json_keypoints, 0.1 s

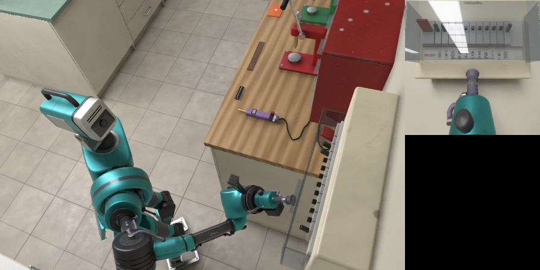R 424 -494 1415, 56 -56 62, -79 -58 19, 40. Camera 236 -724 2150, 8 55 -83, 91 -37 -15
{"arm": {"points": [357.5, -426.9, 1341.3, 448.0, -476.4, 1409.7, 400.5, -511.4, 1420.8]}}

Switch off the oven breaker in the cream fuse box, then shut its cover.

{"arm": {"points": [376.3, -446.3, 1361.4, 466.9, -495.6, 1429.6, 419.5, -530.7, 1440.8]}}
